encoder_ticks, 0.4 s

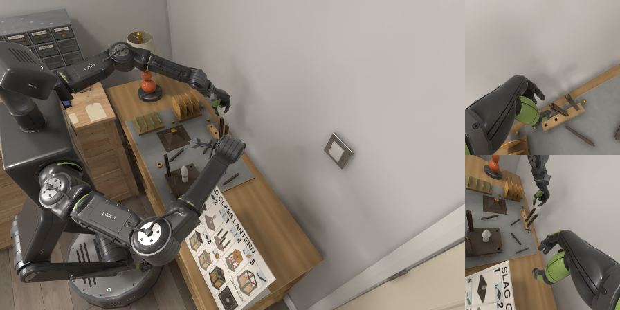R joints 113 60 -102 91 -65 62 159, 523 -262 343, 0 1 -100, 65 76 1, 41, tips 15 19 124, 24 75 126, 6 75 125, -10 41 65, -22 39 59. L joints 100 13 -115 57 84 -48 54, 690 71 221, 0 -8 -100, -100 0 0, 13, tips 15 -26 125, 15 -67 126, 7 -43 74, -10 -40 66, -22 -39 60. Torso joints 431. Base. Camera 192 -756 1130, 36 51 -78, 86 -50 8
3337,2726,884,3082,1306,2759,3857,41,15,19,124,24,75,126,6,75,125,-10,41,65,-22,39,59,3185,2196,743,2701,3000,1507,2667,13,15,-26,125,15,-67,126,7,-43,74,-10,-40,66,-22,-39,60,431,0,0,2048

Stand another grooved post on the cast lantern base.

3337,2726,884,3082,1306,2759,3857,41,14,19,124,24,75,126,6,75,125,-10,41,66,-21,39,58,3139,2180,735,2684,2961,1537,2696,13,15,-27,125,15,-66,126,6,-44,74,-10,-40,66,-21,-39,59,431,0,0,2048
